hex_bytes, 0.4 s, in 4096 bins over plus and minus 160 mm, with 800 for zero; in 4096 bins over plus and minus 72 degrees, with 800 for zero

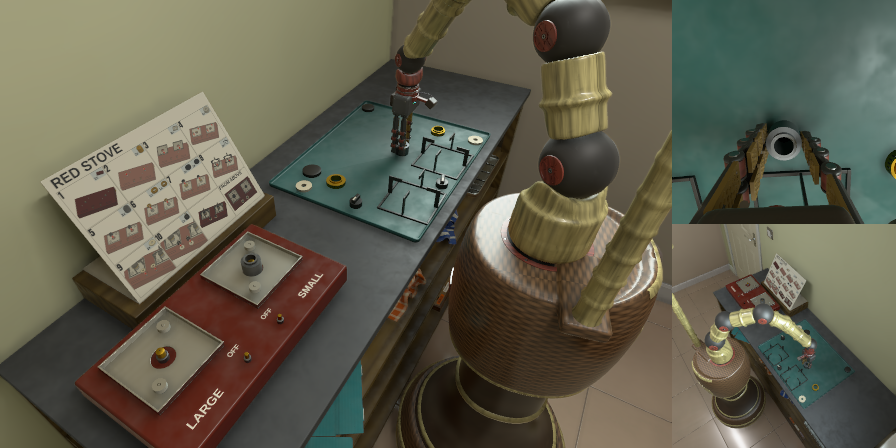R 200 778 1235, 0 100 0, 54 0 84, 43. Base. Camera 816, -1 67 74, 100 2 0

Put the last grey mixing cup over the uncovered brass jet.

800800800802804800B77800800800
